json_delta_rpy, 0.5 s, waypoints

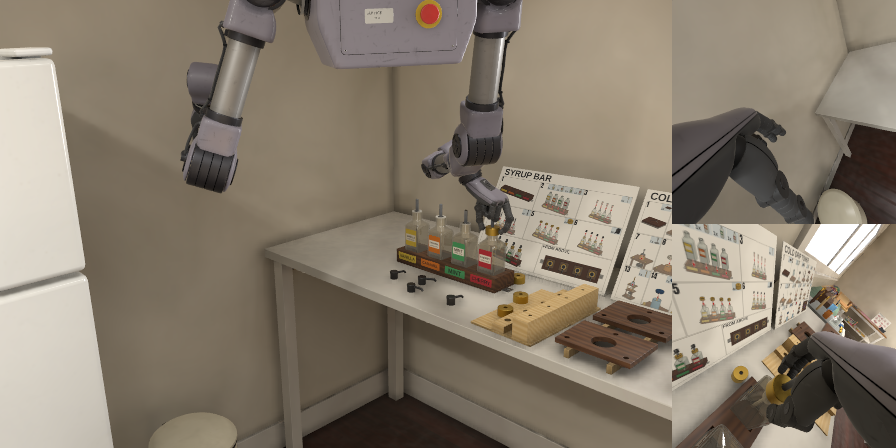R 361 -377 165, 0 0 -100, -71 -71 0, 43, tips 15 18 124, 23 77 126, 5 75 125, -12 41 59, -28 39 53. L 430 331 396, 0 0 -100, -100 0 0, 96, tips 15 12 123, 26 -105 124, 5 -106 125, -16 -106 122, -40 -102 103. Base. Camera -1242 318 703, 94 -16 -29, -18 -98 -4

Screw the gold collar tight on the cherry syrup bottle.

{"right": {"position": {"x": -0.8, "y": 1.3, "z": -1.0}, "rotation": {"roll": -0.2, "pitch": 0.1, "yaw": 59.9}, "grip": 0.46, "thumb": {"thumb_x": 0.1, "thumb_y": -0.9, "thumb_z": 0.0}, "index": {"index_x": 0.0, "index_y": -0.9, "index_z": 0.0}, "middle": {"middle_x": 0.0, "middle_y": 0.9, "middle_z": 0.2}, "ring": {"ring_x": 0.2, "ring_y": -1.6, "ring_z": 7.4}, "little": {"little_x": 0.3, "little_y": -1.1, "little_z": 6.4}}, "left": {"position": {"x": -0.3, "y": 0.0, "z": -0.1}, "thumb": {"thumb_x": 0.0, "thumb_y": -0.1, "thumb_z": 0.0}}}
